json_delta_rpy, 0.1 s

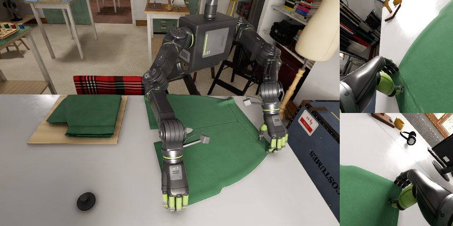R 631 -569 16, 0 0 -100, 92 -38 0, 46, tips 15 16 124, 21 77 125, 4 77 125, -12 77 122, -28 79 109. L 628 -140 17, 0 1 -100, -95 30 0, 45, tips 15 -17 124, 21 -77 125, 4 -77 125, -13 -77 121, -28 -80 109. Base. Camera 852 -755 618, -64 40 -66, 51 86 3

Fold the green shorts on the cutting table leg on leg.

{"right": {"grip": 0.38, "thumb": {"thumb_x": 0.0, "thumb_y": 2.5, "thumb_z": -0.1}, "index": {"index_x": 0.0, "index_y": -2.5, "index_z": 0.0}, "middle": {"middle_x": 0.0, "middle_y": -2.6, "middle_z": -0.1}, "ring": {"ring_x": 0.0, "ring_y": -2.5, "ring_z": 0.0}, "little": {"little_x": 0.0, "little_y": -2.5, "little_z": 0.0}}, "left": {"grip": 0.37, "thumb": {"thumb_x": 0.1, "thumb_y": -2.7, "thumb_z": -0.1}, "index": {"index_x": 0.0, "index_y": 2.4, "index_z": 0.0}, "middle": {"middle_x": 0.0, "middle_y": 2.4, "middle_z": 0.0}, "ring": {"ring_x": 0.0, "ring_y": 2.5, "ring_z": 0.0}, "little": {"little_x": 0.0, "little_y": 2.5, "little_z": 0.0}}}
